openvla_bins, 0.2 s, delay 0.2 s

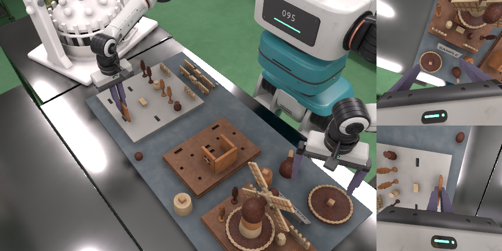R -238 -74 1249, 6 64 77, -81 48 -34, 8. L 348 147 916, 6 64 76, -93 -24 28, 128. Base. Camera 997, -6 -64 -77

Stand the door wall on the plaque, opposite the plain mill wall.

148 131 113 129 146 150 12 128 128 128 128 128 128 255 128 128 128
